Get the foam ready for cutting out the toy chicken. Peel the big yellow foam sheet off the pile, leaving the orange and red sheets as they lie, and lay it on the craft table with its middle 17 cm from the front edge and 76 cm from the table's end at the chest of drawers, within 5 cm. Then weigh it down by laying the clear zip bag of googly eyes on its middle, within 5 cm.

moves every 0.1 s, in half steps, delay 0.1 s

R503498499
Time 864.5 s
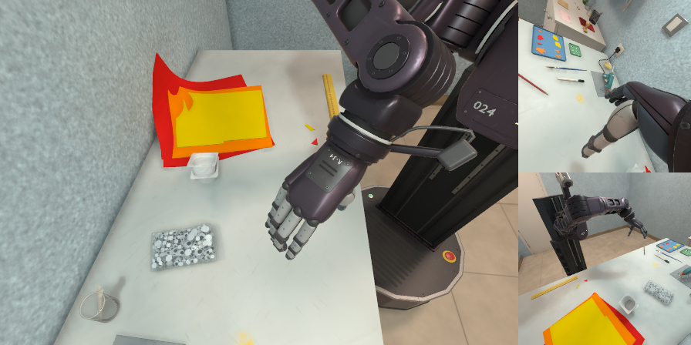C553 R512578285500600500421500438080t513490603i518589604m503590605r489590602l476588586e520526366

Rm500499500
Ri498500500m500484499r500491501l500498501
Ri496500500m500463488r500464495l502480506
Ri496500500m501452468r502446473l505455497
Ri497500500m502463463r502455456l506448474
Rm502483472r502478462l504466460
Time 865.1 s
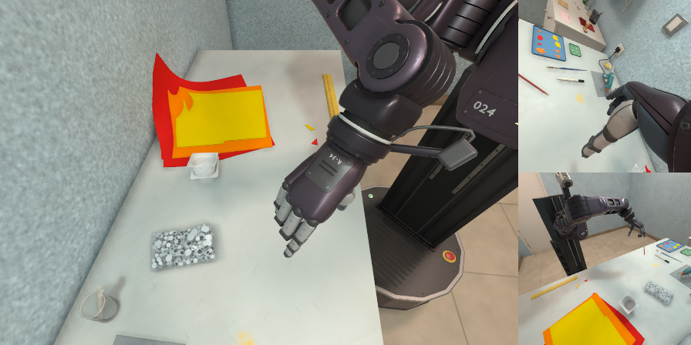C553 R512578285500600500421500438065t513490603i514589604m504545585r490544589l479555590e520526366

Rl502488467
Rm500499494l500499487
R502500501t500501500i500499500m500500496r500501495l500501495
R500506515500504500500t500512501i500489501r500501496
R495516541498508499500t500509501i500491501
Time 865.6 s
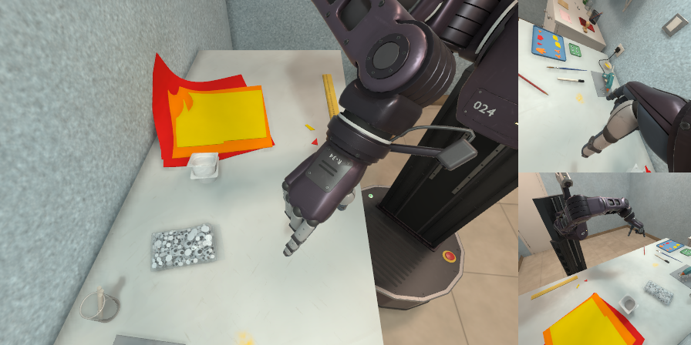C553 R512578285500600500421500438059t513490603i513588604m505536563r491533557l482532551e520526366

R486526570497514501500t500507501i500492501
R482534590496520500500t500505500i500495500
R480540603496522500500t500511501i500488501m500500499r500500499
R481542606496522500500t500503500i500498500m500500499r501500500
R481544607498522499500t500513500i500487500m500500499r500500499l500500499
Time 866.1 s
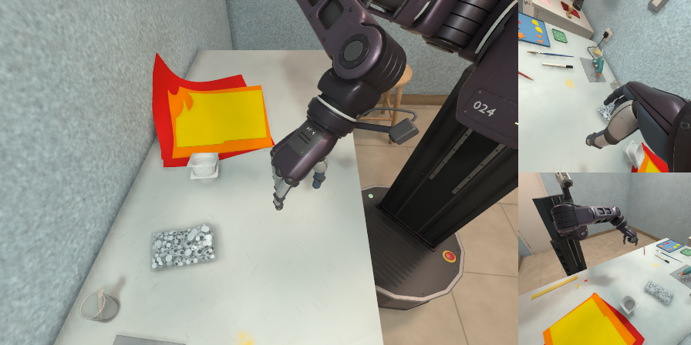C553 R507586304500600497413498450037t513505605i513572606m505537562r491534555l482533550e517530382

R481544607498524499500t500497499i500504499m500500501r500500501l501500500e508536595
R478544608498524499500m500500501e515540599
R478542608496524500500l500500501e524544603
R479542607496522500500t500497500e531554602
R481544607498522499500
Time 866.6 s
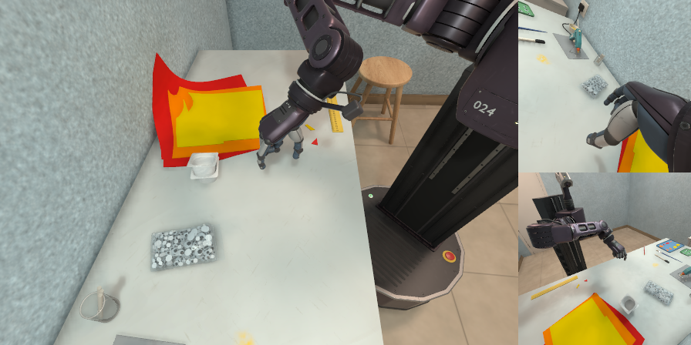C553 R501597331499600493405497468039t513503604i513575605m505537563r492534556l482533550e519540406

R479544607498522499500
R478544608498524499500
R478544608496524500500
R479542607496524500500
R480544605496526500500
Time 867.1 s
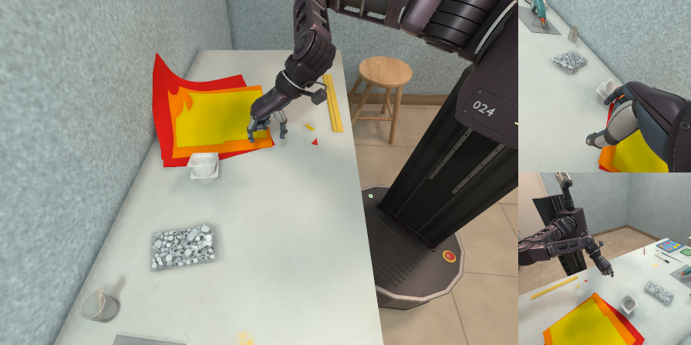C553 R495609360498599489401497490040t513503604i513575605m505537563r492534556l482533550e535559434

R480542598496530500500e564534553
R482542590497526501500e560524542
R481544586
R484548580
R485550579
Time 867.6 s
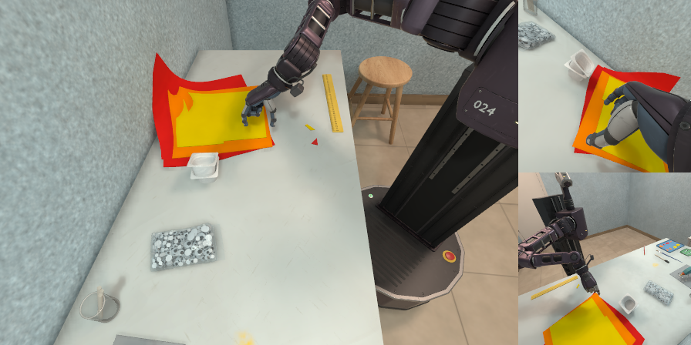C553 R490619381496599487400497505040t513503604i513575605m505537563r492534556l482533550e548565443

R487548569
R489542554
R494528532
R496512514
R499502502
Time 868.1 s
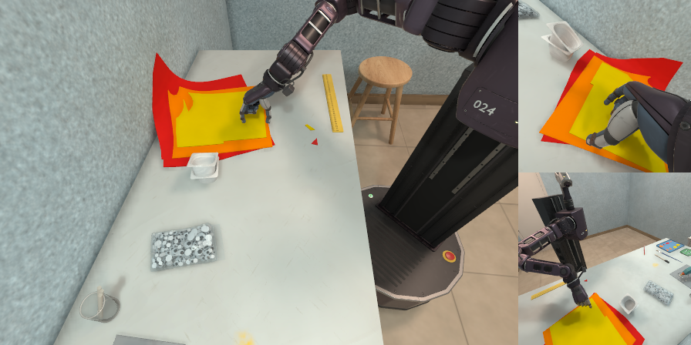C553 R488629395496599487400497505040t513503604i513575605m505537563r492534556l482533550e557567448

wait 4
R502498496
hold
R500498496
hold
hold
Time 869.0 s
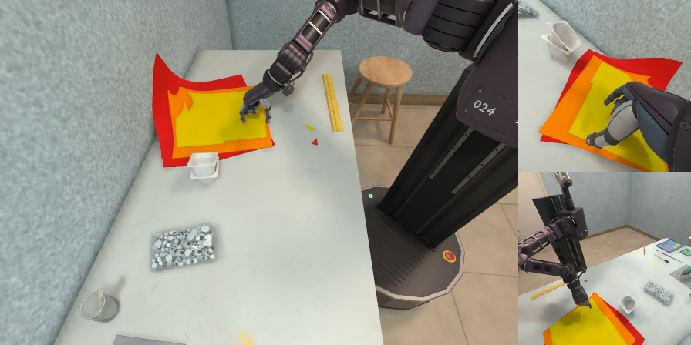C553 R488629395496599487400497505040t513503604i513575605m505537563r492534556l482533550e557567448

hold
R501502498
R501506498
R501510498e500506500
R501512498
R501510498
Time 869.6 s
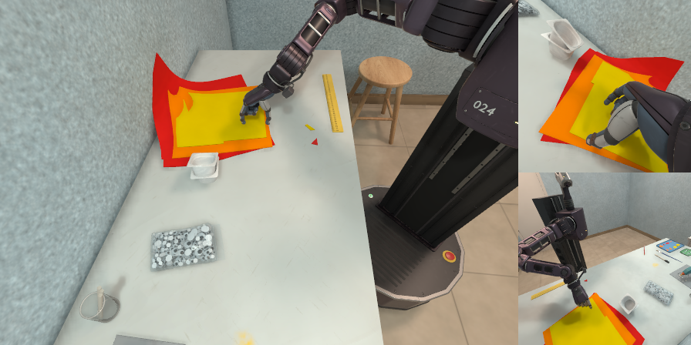C553 R488630395496599487400497505040t513503604i513575605m505537563r492534556l482533550e556568448

R501510498501500498500
R501512498
R501512498
R501512498
R500512500e491492496
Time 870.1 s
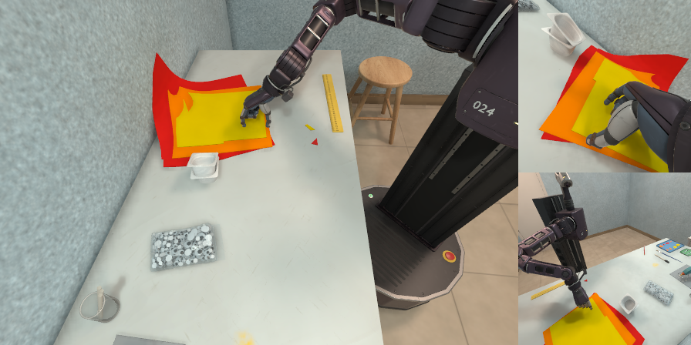C553 R488633395497599487400498505040t513503604i513575605m505537563r492534556l482533550e555568447

R500512500e491492496
R501512498e493494497
R501512498e493496497
R501512498e491494496
R501512498e491494496
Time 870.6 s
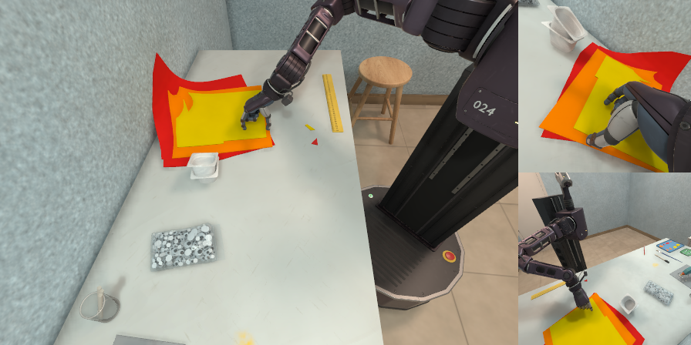C553 R488637395497599487400498505040t513503604i513575605m505537563r492534556l482533550e553566446

R501510498e493496497
R501510498e493494497
R501500498
Ri499500501
hold
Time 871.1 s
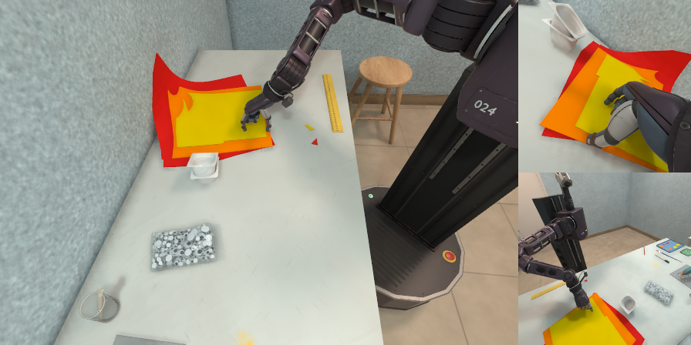C553 R488637395497599487400498505040t513503604i513575605m505537563r492534556l482533550e552565446

R501500498
Ri500501500
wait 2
R501504498
hold
R501504498
R501506498i500501500
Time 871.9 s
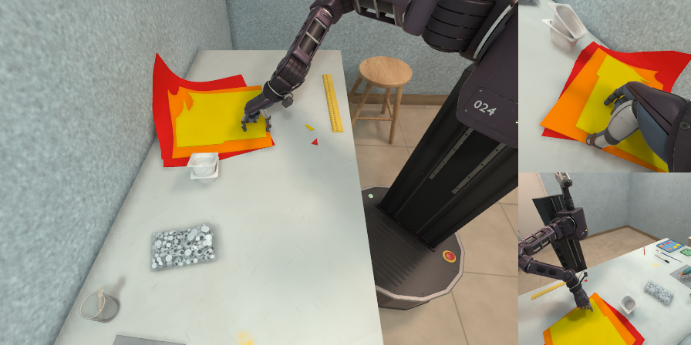C553 R488637395497599487400497505040t513503604i513575606m505537563r492534556l482533550e552565446

Rt500499500
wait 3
R498506499t500508500i500493500
R496506498t500511500i500489500
R496506498i500489500
R494506499t500501500i500494500
R494506499t501520498i502480498m500500498r500500498l501500499
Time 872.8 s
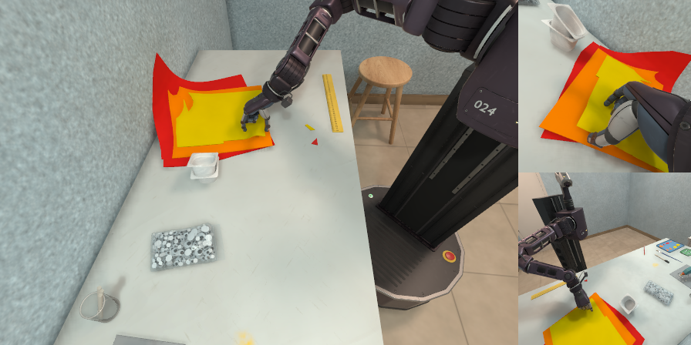C553 R487637395497599487400497505036t512506605i512573605m505537563r492534556l482533550e552565446

R494506499t503538491i504464490m500500497l501500498
R496508500t505549483i507455482r500500497
R496506500t505543480i507461480m500500497l501500498
R494502499t504527486i505476487m500500497r500500498l500500498
R495502498t502520491i503481492r500500498
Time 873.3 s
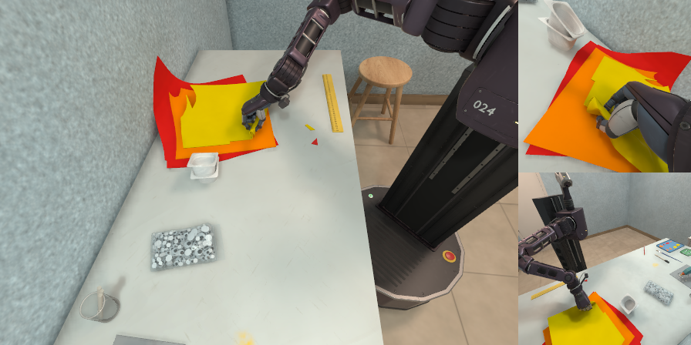C553 R485638395497599487400498505000t514533600i515545600m505537559r492534553l483533548e551565445

R495504498t502516494i503485494m500500497r500500498l500500498
R494506499t501511497i501490497r500500498
R494508499t501507499i501494499m500500498r500500498l500500498
R494506499t500504500i500498501m500500498r500500498
R496506500t500503500i500501502m500500498r500500498l500501498
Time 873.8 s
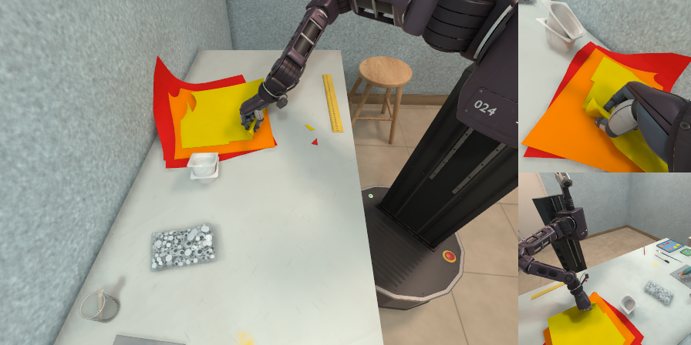C553 R484638395497599487400497505000t513531603i515543602m505537555r492533550l482533545e549564444

Rt500502500i500503502m500501498r500501498
Rt500501500i499503501m500501500r500501500
Ri499504501m500500502r500502501l500500501
Rt500500501i499504502m500499503r500501502l500500502
Ri499504502m500499504r500500502l500499503
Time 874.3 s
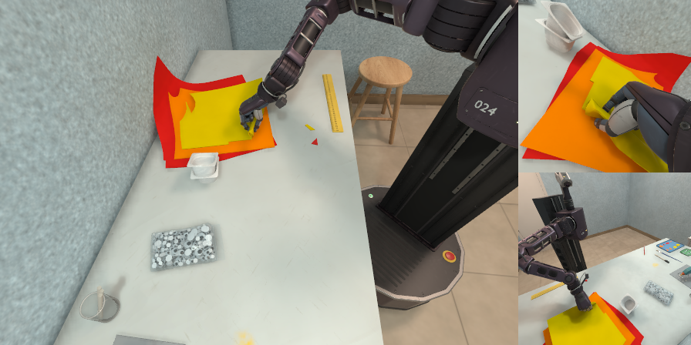C553 R484638395497599487400497505000t513530603i514545603m506537555r492535549l482534544e549564444

Rt500499501i499505502r500499502
Rm500500503r500499502l501499502
Ri499504502m500500503r500500502
Ri499504502l500500501
Rr500500502l500500501
hold
Rm500500501l500500501
hold
